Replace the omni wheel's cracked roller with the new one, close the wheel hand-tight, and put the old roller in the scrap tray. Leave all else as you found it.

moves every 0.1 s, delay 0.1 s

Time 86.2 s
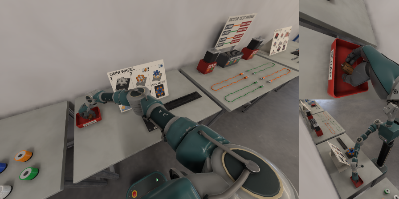C549 R393653346500600500400500499036t515521624i524572626m506572626r490540564l479539558e489580318 E474549

hold
R501491498
R501477498
R501463499500497500500t500495500i500506500m500505500
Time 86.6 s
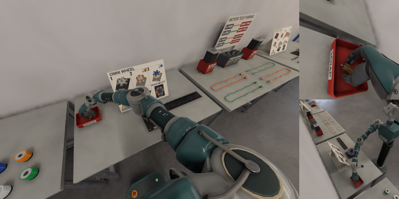C549 R393652346500600500400500499035t515521624i524572626m506572626r490540566l478539559e489579318 E474549

R501456499500490499500t500489500i500511500m500511500
R505452496500483499500t500484500i500516500m500516500
R511450491500480500500t500482500i500517500m500517500
R519453486500480500500t500486500i500514500m500514500
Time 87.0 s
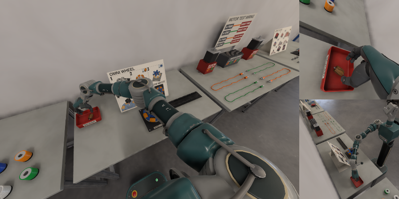C549 R393635345500600501401500487055t515512624i524582626m506582626r490540566l478539559e492570323 E474549

R528459481500480499500
R532466477499480499500
R533471476499481499500
R529478478499484500500
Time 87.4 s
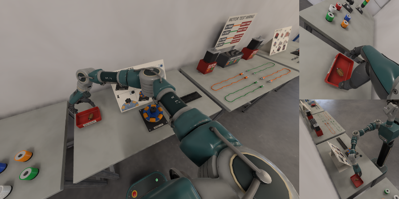C549 R403618338500600501409501459082t515498624i524596626m506596626r490540566l478539559e502563329 E474549

R522484483499488500500
R514491489499493499500
R506496494500497499500
hold
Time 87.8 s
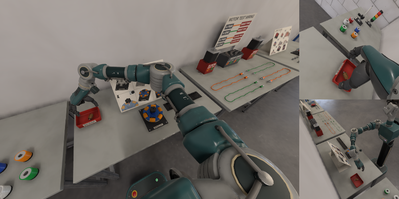C549 R413610332500600501418500443083t515498624i524596626m506596626r490540566l478539559e510560332 E474549

hold
hold
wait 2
R499500499
R498500499
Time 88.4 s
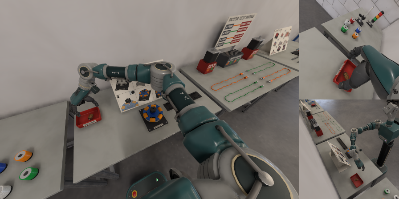C549 R413610331500600501418500443083t515498624i524596626m506596626r490540566l478539559e511560332 E474549

hold
hold
R500500498
hold
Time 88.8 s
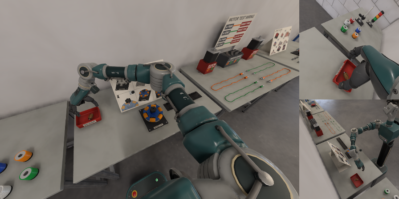C549 R413610331500600501418500443083t515498624i524596626m506596626r490540566l478539559e510560332 E474549

hold
hold
hold
hold
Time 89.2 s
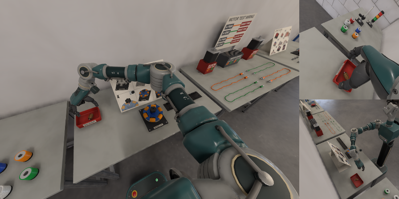C549 R413611331500600501418500443083t515498624i524596626m506596626r490540566l478539559e510560332 E474549

hold
hold
hold
hold
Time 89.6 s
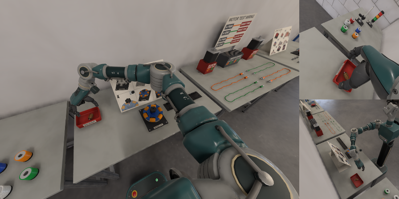C549 R413611331500600501418500443083t515498624i524596626m506596626r490540566l478539559e510560332 E474549

done
